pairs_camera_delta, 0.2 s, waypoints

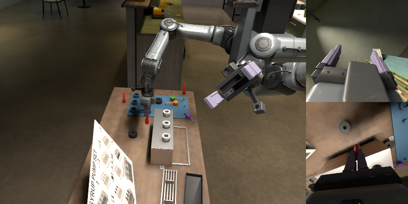R -33 63 1438, -3 85 53, 32 -49 81, 10. L 160 -29 543, -52 24 -82, -61 58 55, 94. Base. Camera 1748, 3 -85 -53

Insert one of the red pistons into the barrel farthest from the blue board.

R: position x=+14 y=-21 z=-42 rotation rx=+0.1 ry=+0.1 rz=-0.1 grip=-3 | L: position x=+0 y=+0 z=+0 | base forward=+0 left=+0 turn_left=+0.0
